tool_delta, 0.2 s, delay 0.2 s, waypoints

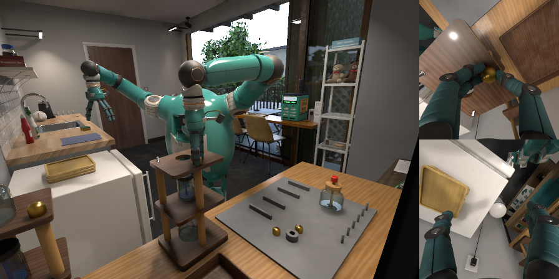R -557 157 1002, -1 100 0, 95 1 -31, 126, tips 0 -75 146, 12 74 147, -12 74 147. L -47 219 553, -1 100 -1, 2 -1 -100, 17, tips 0 19 145, 12 -15 146, -12 -17 146. Base. Camera 1315, -1 28 96, 100 5 0

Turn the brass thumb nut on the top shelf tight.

R500500500 L500499499500500608486t500478490i500514495m500518493 B500500500
